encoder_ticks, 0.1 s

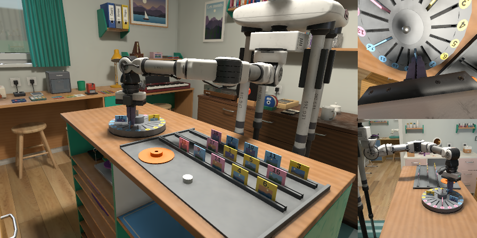R joints -3 94 90 80 86 90 74, 722 -358 55, 1 -1 -100, -50 87 -1, 2. Torso joints 625. Base. Camera 1288 346 336, -74 -60 -29, -63 77 2
2011,3123,3077,2953,3024,3070,2887,2,625,0,0,2048

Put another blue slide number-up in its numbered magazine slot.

2011,3123,3077,2953,3024,3070,2887,14,625,0,0,2048
